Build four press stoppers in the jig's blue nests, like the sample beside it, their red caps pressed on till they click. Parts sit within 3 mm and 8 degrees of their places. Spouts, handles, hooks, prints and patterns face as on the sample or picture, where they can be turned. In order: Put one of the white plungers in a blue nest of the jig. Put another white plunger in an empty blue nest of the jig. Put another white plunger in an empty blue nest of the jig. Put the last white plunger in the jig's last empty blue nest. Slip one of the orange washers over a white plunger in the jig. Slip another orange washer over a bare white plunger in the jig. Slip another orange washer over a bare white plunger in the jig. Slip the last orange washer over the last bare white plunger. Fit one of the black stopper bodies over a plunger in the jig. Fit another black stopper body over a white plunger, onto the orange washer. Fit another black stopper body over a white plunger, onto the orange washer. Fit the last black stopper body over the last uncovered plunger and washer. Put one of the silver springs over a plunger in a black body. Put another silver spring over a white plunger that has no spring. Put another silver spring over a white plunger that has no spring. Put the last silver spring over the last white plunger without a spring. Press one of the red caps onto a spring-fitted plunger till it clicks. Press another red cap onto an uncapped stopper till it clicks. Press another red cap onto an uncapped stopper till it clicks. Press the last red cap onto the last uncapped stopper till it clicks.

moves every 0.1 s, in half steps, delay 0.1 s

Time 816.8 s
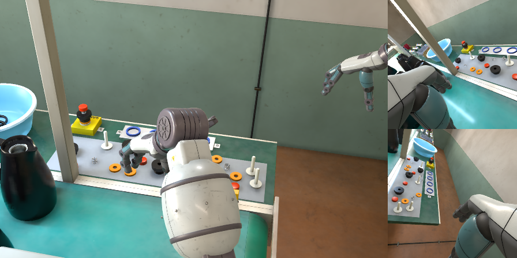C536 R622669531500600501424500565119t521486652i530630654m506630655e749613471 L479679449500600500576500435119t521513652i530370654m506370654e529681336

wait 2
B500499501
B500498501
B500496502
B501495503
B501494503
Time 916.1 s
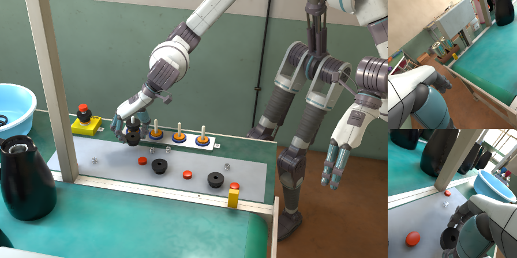C536 R454722554500600500403500477046t521524653i534589655m509591654e492689675 L598679464500600500551500586119t521514652i530370654m506370654e689690538

R553424549500474498500
R559436554500472498500e483482566
R560454557500472498500e486482571
R546494544500478498500
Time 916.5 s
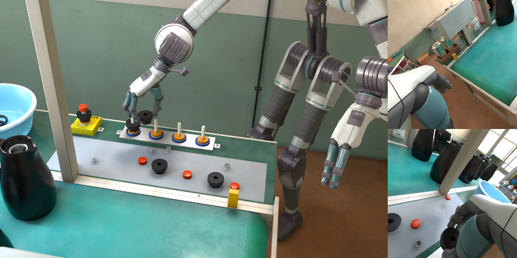C536 R466707565500600500409500458046t521524653i534589655m509591654e488685689 L598679464500600500551500586119t521514652i530370654m506370654e689690538

R529530526500486498500
R514534511
hold
hold
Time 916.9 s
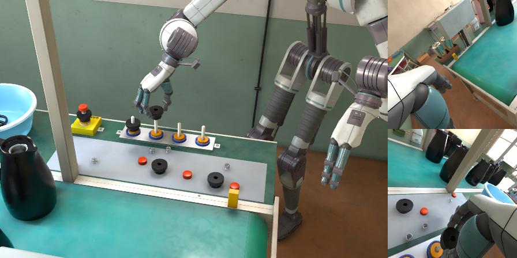C536 R471711570500600500413500451046t521524653i534589655m509591654e490686695 L598679464500600500551500586119t521514652i530370654m506370654e689690538

hold
R500504500
R498510500
R498516500
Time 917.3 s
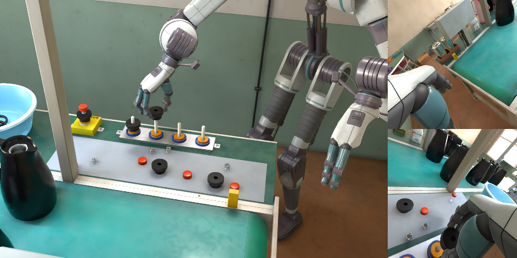C536 R471711570501600500413500451046t521524653i534589655m509591654e490686695 L598679464500600500551500586119t521514652i530370654m506370654e689690538

R500518500
R500524500
R500530500
R500540500
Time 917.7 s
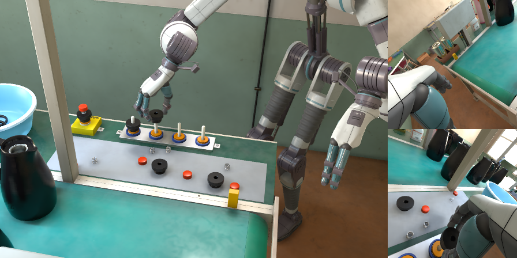C536 R471715570501600500413500451046t521524653i534589655m509591654e492687696 L598679464500600500551500586119t521514652i530370654m506370654e689690538

R502546500e509506508
R502546498
R500538500
R500530500
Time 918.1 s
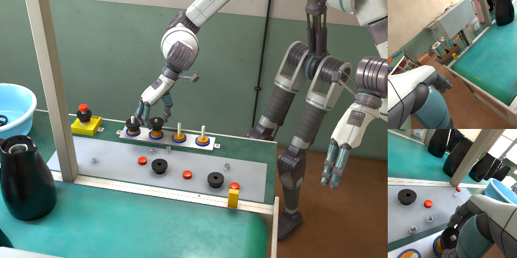C536 R471725570501600500413501451046t521524653i534589655m509591654e494689697 L598679464500600500551500586119t521514652i530370654m506370654e689690538

R500524500t501511499i499494499m499495499
R500514500t500504500i500498500m500498500
Rt501500500i500501500m500501500
Rt500499500
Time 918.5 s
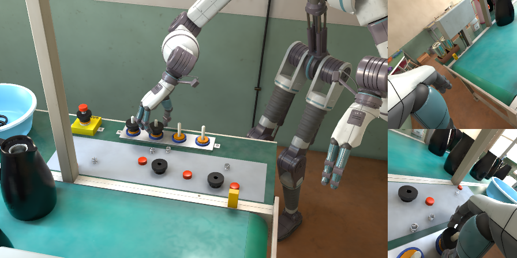C536 R471727570500600499413500451047t521523653i534589655m509591654e495690698 L598679464500600500551500586119t521514652i530370654m506370654e689690538

Ri500501500m500501500
Rt500499500i500501500m500501500
Rt500497500i500503500m500504500
Rt500495500i500508500m500506500
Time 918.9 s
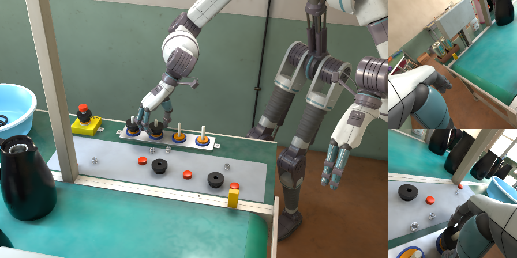C536 R471729570501600500413500451050t521522653i534591655m509593654e495690698 L598679464500600500551500586119t521514652i530370654m506370654e689690538

Ri500507500
Rt500498500i500504500
hold
R500494500t500501500
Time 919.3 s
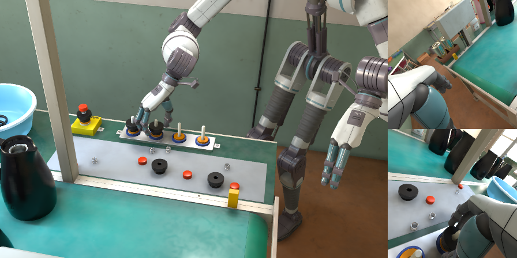C536 R471729570501600500413500451060t521518653i534598655m509598654e495690698 L598679464500600500551500586119t521514652i530370654m506370654e689690538

R500488500
hold
hold
hold
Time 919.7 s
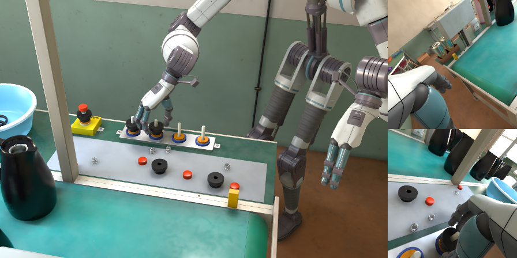C536 R471727570500600500413500451059t521518653i534598655m509598654e495690698 L598679464500600500551500586119t521514652i530370654m506370654e689690538

R500474500
R501450494
R505446464
R511466433502498500500e488500424
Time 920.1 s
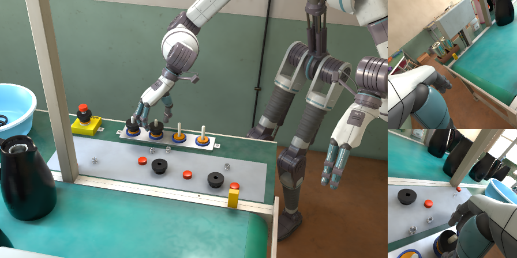C536 R471721569500600499413500451059t521518653i534598655m509598654e493689694 L598679464500600500551500586119t521514652i530370654m506370654e689690538

R514484409e494502405
R514498401e503506401
R516510399500498500500e511508402
R517514402e512506407
